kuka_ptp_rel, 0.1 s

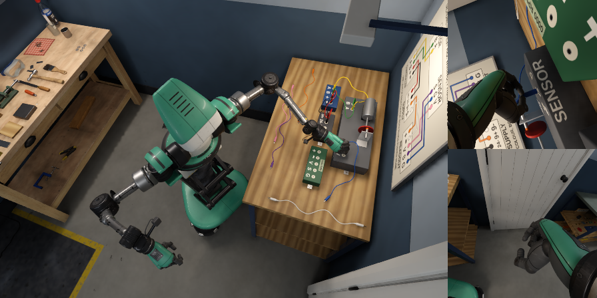R joints 118 103 -74 115 105 -80 28, 414 -394 232, 0 35 -94, 100 -8 -3, 10, tips 18 29 107, 17 65 108, 6 44 74, -10 40 66, -22 39 59. L joints 106 91 -103 106 15 -33 3, 598 548 111, 51 78 -36, -84 54 -1, 0, tips 17 -38 107, 19 -55 109, 7 -44 65, -10 -42 58, -22 -41 52. Torso joints 183. Base. Camera 756 -287 1347, -43 27 -86, 69 72 -11

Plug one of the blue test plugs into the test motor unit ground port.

R: GRIP(9.7)
L: GRIP(4.3)
L: SET_thumb({thumb_x 0.4, thumb_y 1.1, thumb_z -0.3})
L: SET_index({index_x 0.4, index_y -1.6, index_z -0.2})
L: SET_middle({middle_x -1.0, middle_y -0.8, middle_z 2.0})
L: SET_ring({ring_x 0.1, ring_y 1.1, ring_z 0.5})
